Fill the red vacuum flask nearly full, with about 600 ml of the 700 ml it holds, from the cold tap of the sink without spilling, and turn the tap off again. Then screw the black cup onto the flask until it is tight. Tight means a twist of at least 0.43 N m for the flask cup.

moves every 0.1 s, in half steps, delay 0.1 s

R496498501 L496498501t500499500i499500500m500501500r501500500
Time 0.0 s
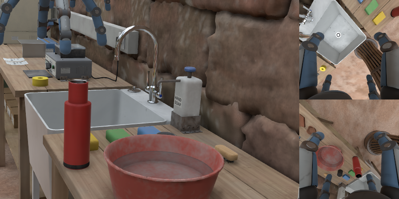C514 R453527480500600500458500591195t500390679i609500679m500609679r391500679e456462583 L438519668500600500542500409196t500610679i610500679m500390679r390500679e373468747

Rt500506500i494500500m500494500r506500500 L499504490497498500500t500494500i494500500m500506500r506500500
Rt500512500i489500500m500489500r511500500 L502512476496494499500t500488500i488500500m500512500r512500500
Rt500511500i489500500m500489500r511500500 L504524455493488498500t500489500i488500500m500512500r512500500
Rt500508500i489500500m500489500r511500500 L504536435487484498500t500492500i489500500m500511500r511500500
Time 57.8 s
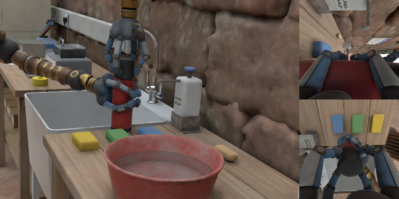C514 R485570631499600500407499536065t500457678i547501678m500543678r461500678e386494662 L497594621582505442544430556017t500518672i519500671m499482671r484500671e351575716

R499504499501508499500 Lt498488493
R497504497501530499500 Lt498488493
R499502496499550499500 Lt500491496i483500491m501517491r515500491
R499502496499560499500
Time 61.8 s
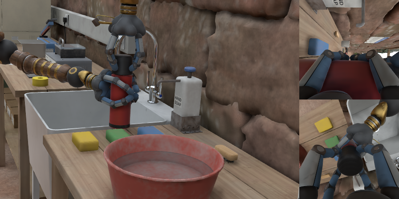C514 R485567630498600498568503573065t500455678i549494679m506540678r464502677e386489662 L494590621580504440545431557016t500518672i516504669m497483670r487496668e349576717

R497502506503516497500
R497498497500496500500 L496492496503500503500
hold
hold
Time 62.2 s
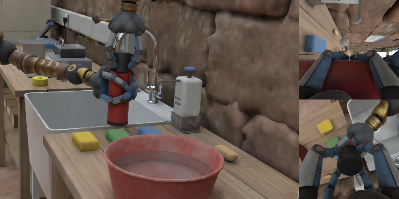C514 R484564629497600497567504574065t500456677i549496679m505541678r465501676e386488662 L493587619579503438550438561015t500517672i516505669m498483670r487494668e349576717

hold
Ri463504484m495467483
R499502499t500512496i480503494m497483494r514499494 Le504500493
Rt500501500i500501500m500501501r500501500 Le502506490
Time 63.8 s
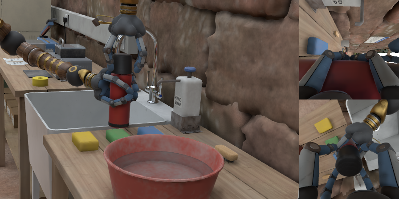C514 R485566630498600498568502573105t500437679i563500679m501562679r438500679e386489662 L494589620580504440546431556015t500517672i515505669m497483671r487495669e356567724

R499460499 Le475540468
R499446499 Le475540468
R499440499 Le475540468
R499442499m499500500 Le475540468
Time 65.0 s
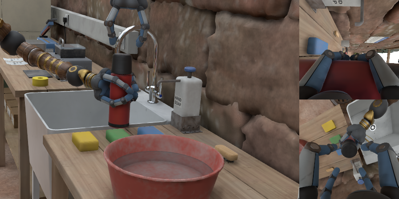C514 R485544630498600498568502573105t500438679i563500679m500562679r438500679e386477661 L494589620580504440546431556015t500517672i515505669m497483671r487495669e356567724

Le475540468
Le475540468
Le475540468
L500500500e479536470
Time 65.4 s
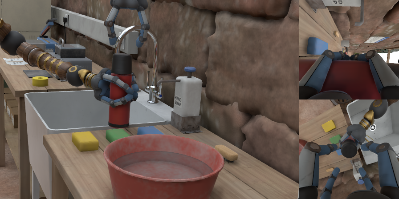C514 R485544630498600498568502573105t500438679i563500679m500562679r438500679e386477661 L494589620580504440546431556015t500517672i515505669m497483670r487495668e356567724

L500506500503500503500e484530474
L496508496503500503500e504500496
L497506497504500501500e527470519
R499498499 L499506499e531464523
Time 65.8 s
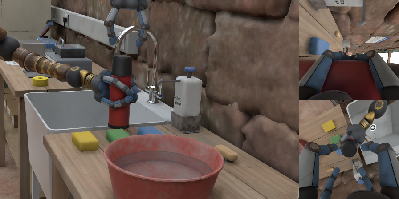C514 R485544630498600498568502573105t500438679i563500679m500562679r438500679e386477661 L494591620580505441546430556015t500517672i515505669m497483670r487495668e352572720

L500508500506500503500e529468519
L499510499e527472516
L499508499e522476512
L499506499e524474513
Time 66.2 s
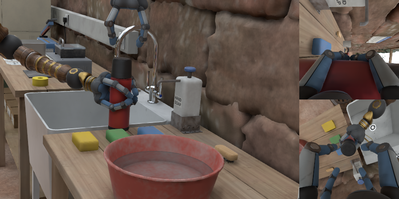C514 R485544630498600498568503573105t500438679i563500679m500562679r438500679e386477661 L494594620580506441546430555015t500517672i515505669m497483670r487495668e353571721

L500506500i489495495e532464519
L500508500e534464518
L501508501e527474510
L500510503e520482506
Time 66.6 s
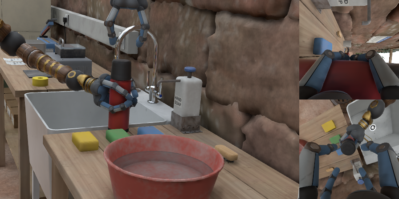C514 R485544630498600498568502573105t500438679i563500679m500562679r438500679e386477661 L494595620580506441545430555015t500517672i515505669m497483670r487495668e357567723

L500510503e517486503
L496492496e503502497
Le499506496
Le501502496
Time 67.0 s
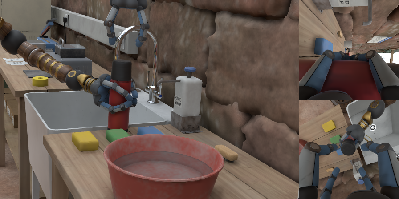C514 R485544630498600498568502573105t500438679i563500679m500562679r438500679e386478661 L493595619580507441546430554015t500518672i514505669m496483670r486495668e357567724

Le507496499
Le510492502
Le511488503
Le492514486
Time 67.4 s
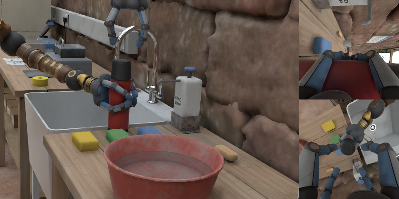C514 R485544630498600498568502573105t500438679i563500679m500562679r438500679e386477661 L493595619580506441546430555015t500518672i514505669m496483670r486495668e356568723

Le470544465
hold
L499500499501500501500
L499502499
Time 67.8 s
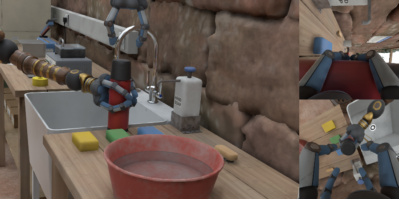C514 R485544630498600498568502573105t500438679i563500679m500562679r438500679e386477661 L493595620580506441545430555015t500518672i514505669m496483670r486495668e349576716

L499502499
L499500499
hold
hold
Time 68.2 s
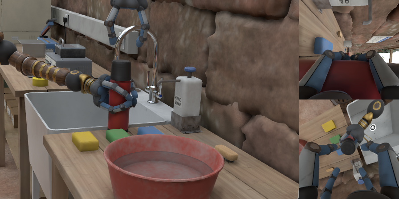C514 R485544630498600498568502573105t500438679i563500679m500562679r438500679e386477661 L493595620581506441545430555015t500518672i514505669m496483670r486495668e349576716

L499494499
hold
L497496497
hold
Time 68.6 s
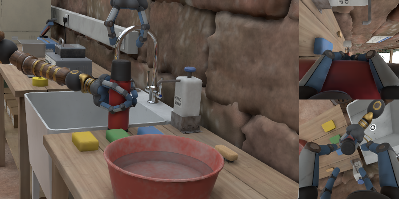C514 R485544630498600498568503573105t500438679i563500679m500562679r438500679e386477661 L493595620580506441545430555015t500518672i514505669m496483670r486495668e349576716

hold
hold
hold
Lt499492495i490495496m506515492
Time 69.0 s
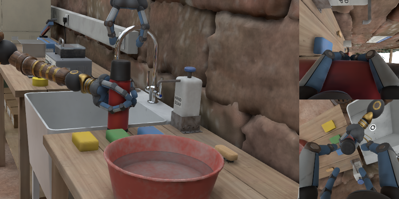C514 R485544630498600498568502573105t500438679i563500679m500562679r438500679e386477661 L493595620581506441545430555015t500518672i514505669m496483670r486495668e349576716

L499500499500500500500t500496497i495497498m503508496r506502497
Lt500500501i499500500m499500500r500500501
Lt500501500i500500499m500499500r499501500
Lt500501500i501499500m501498500r498501500
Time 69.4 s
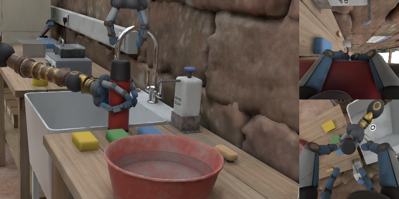C514 R485544630498600498568502573105t500438679i563500679m500562679r438500679e386477661 L493595620580505441545429555020t500520673i517507670m495481671r484494670e347579713

Lt500501499i501498499m501499499
Lt500502500i502498500m501499500r498502500
Lt500514503i515496505m502487504r485504505
Lt500524505i529495508m504473507r470505508
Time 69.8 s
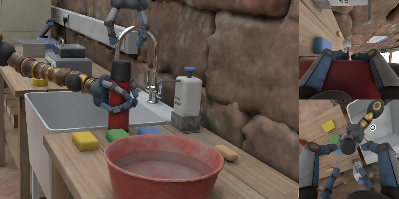C514 R485544630498600498568502573105t500438679i563500679m500562679r438500679e386477661 L493595620580505441545430555029t500525674i521505671m496477672r480495670e348578715

Lt500532505i540494508m504466507r459506509
Lt500524503m502473504r470503505
Lt500518501i521499502m501479501r480501502
Lt500515500i515500500m500483500r485499500
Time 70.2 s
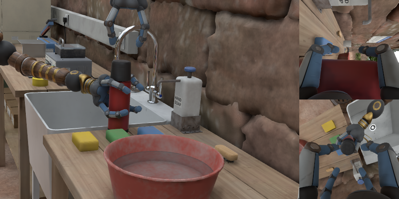C514 R485544630498600498568502573105t500438679i563500679m500562679r438500679e386477661 L493595620580506441545430555096t500558679i560500679m500442679r441500679e348577715

Lt500516500i516500500m500482500r484500500
Lt500517500i517500500m500482500r482500500
Lt500518500i518500500m500482500r482500500
Lt500518500i518500500m500482500r482500500
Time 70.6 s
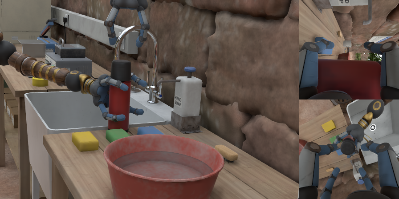C514 R485544630498600498568502573105t500438679i563500679m500562679r438500679e386477661 L493595620580506441545430555140t500580679i580500679m500420679r420500679e348577715

Lt500515500i514500500m500486500r486500500
hold
hold
Lt500501500
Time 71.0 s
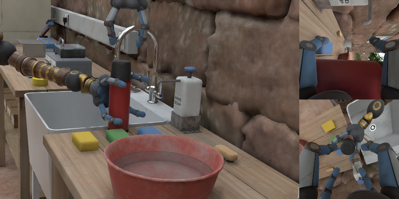C514 R485544630498600498568502573105t500438679i563500679m500562679r438500679e386477661 L493595620580506441545430555168t500594679i593500679m500407679r407500679e348577715

Lt500499500
hold
hold
hold
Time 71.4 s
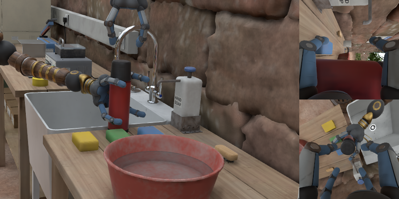C514 R485544630498600498568502573105t500438679i563500679m500562679r438500679e386477661 L493595620580506441545430555167t500593679i593500679m500407679r407500679e348577715

hold
hold
hold
hold
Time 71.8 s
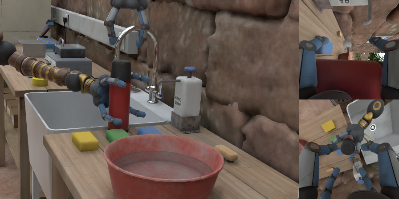C514 R485544630498600498568502573105t500438679i563500679m500562679r438500679e386477661 L493595620580506441545430555167t500593679i593500679m500407679r407500679e348577715

L499498496
hold
L499498496
hold
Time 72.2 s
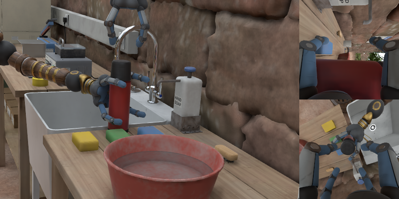C514 R485544630498600498568502573105t500438679i563500679m500562679r438500679e386477661 L493595619581506441545430555167t500593679i593500679m500407679r407500679e349577715

hold
L486494508
L471490519
L460482530
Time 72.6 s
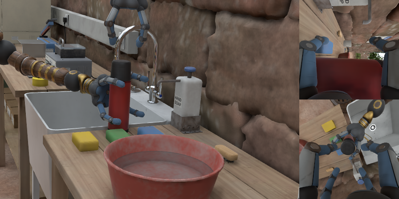C514 R485544630498600498568502573105t500438679i563500679m500562679r438500679e386477661 L489594623581506441545430555167t500593679i593500679m500407679r407500679e347576719

L450478534
L446474536
L444474534
L448474533
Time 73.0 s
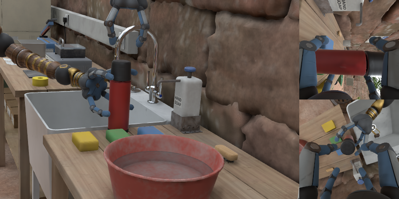C514 R485544630498600498568502573105t500438679i563500679m500562679r438500679e386477661 L479590630581506442545430555167t500593679i593500679m500407679r407500679e340569733

L453474532
L458476526
L466478519
L476482512
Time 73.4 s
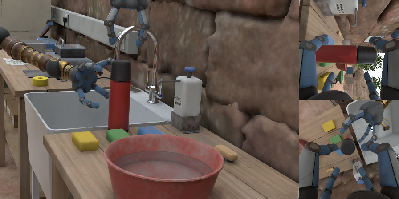C514 R485544630498600498568502573105t500438679i563500679m500562679r438500679e386477661 L469585638581506441545430555167t500593679i593500679m500407679r407500679e333563743

L483488508
L491494503
hold
hold
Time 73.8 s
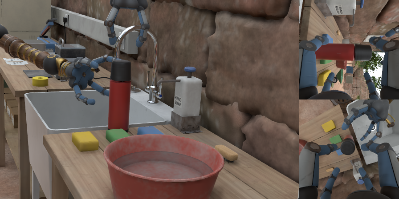C514 R485544630498600498568502573105t500438679i563500679m500562679r438500679e386477661 L467584639581506441545430555167t500593679i593500679m500407679r407500679e331563744

hold
hold
hold
hold
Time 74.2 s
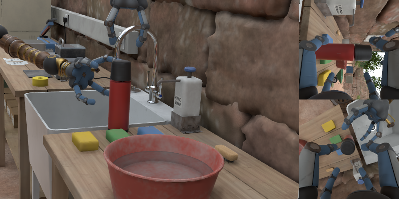C514 R485544630498600498568502573105t500438679i563500679m500562679r438500679e386477661 L467584639581506441545430555167t500593679i593500679m500407679r407500679e330563744

hold
hold
hold
hold
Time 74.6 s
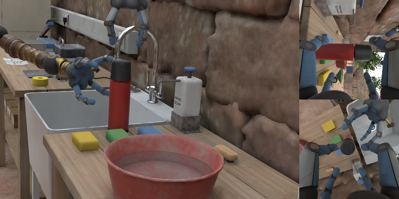C514 R485544630498600498568502573105t500438679i563500679m500562679r438500679e386477661 L467584639581506441545430555167t500593679i593500679m500407679r407500679e330563744

hold
hold
hold
hold
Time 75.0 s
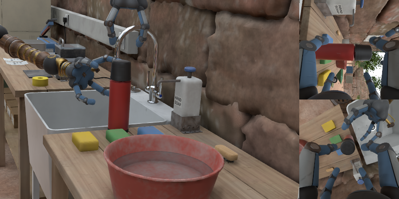C514 R485544630498600498568502573105t500438679i563500679m500562679r438500679e386477661 L467584639581506441545430555167t500593679i593500679m500407679r407500679e330563744

hold
hold
hold
hold
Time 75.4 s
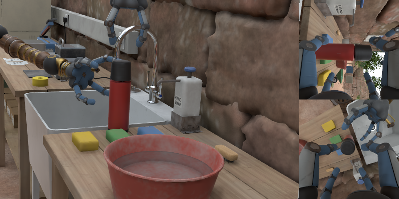C514 R485544630498600498568502573105t500438679i563500679m500562679r438500679e386477661 L467584639581506441545430555167t500593679i593500679m500407679r407500679e330563744

done
